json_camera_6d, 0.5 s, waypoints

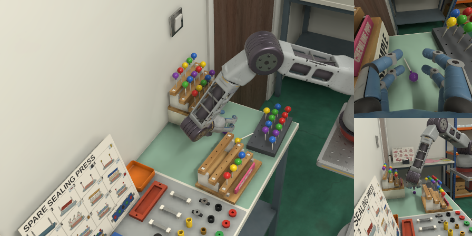R 199 4 1857, 55 -12 82, 80 38 -48, 36, tips 18 -26 147, 18 26 147, -18 25 147, -18 -25 147. Base. Camera 1350, -7 -73 -68
{"arm": {"position": [0.199, 0.004, 1.857], "rotation": [0.251, -0.919, -0.305, 0.796, 0.375, -0.476], "gripper": 0.036, "thumb": [0.018, -0.026, 0.147], "index": [0.018, 0.026, 0.147], "middle": [-0.018, 0.025, 0.147], "ring": [-0.018, -0.025, 0.147]}, "base": [0.000, 0.000, 0.000]}

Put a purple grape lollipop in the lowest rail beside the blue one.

{"arm": {"position": [0.199, 0.038, 1.884], "rotation": [0.237, -0.921, -0.310, 0.799, 0.366, -0.477], "gripper": 0.036, "thumb": [0.018, -0.026, 0.146], "index": [0.018, 0.026, 0.147], "middle": [-0.018, 0.025, 0.147], "ring": [-0.018, -0.025, 0.147]}, "base": [0.000, 0.000, 0.000]}
